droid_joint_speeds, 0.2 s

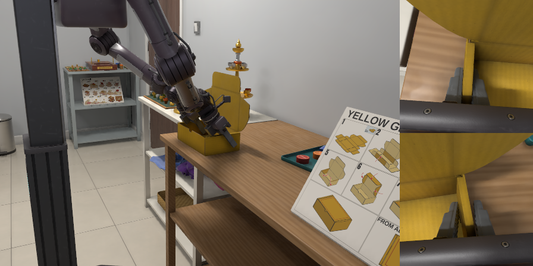R joints 26 9 -74 62 21 -58 55, 526 -33 35, 59 -17 -79, -7 -98 16, 21. L joints 19 36 -63 78 1 -40 70, 519 196 27, 59 2 -81, 4 -100 0, 9. Torso joints 925. Base. Camera -160 -1137 456, 43 86 -28, 90 -44 2

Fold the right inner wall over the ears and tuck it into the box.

[0.00, -0.12, 0.01, -0.28, -0.03, 0.16, 0.05, 0.85, 0.01, -0.01, 0.01, -0.02, -0.02, 0.01, 0.00, 1.00, -0.001, 0.000, 0.000, 0.00]
